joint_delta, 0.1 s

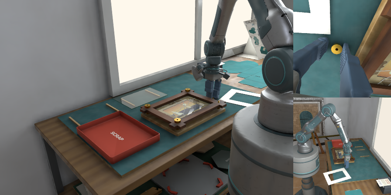R joints 13 39 118 8 25 -33, 489 -89 24, -1 7 -100, -22 97 7, 34. Torso joints 227. Base. Camera -416 672 557, 83 -39 -40, -45 -89 -6

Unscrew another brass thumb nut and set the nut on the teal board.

R499502500501499500504 B500500500
